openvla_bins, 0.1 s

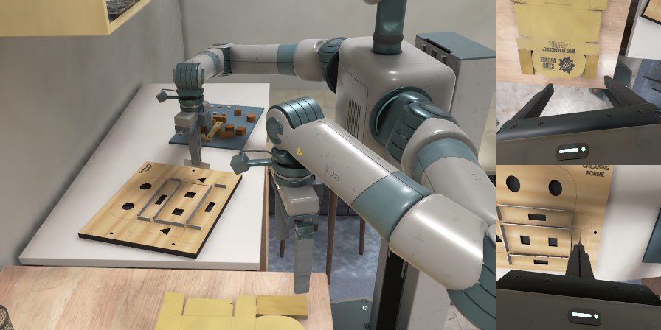R -151 -14 1381, 2 86 51, 34 -48 81, 1. L 76 163 824, 3 86 50, -16 -49 86, 128. Base. Camera 761, -3 -87 -50

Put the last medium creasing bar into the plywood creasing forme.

128 134 129 128 127 127 0 128 128 128 128 128 128 255 128 128 128
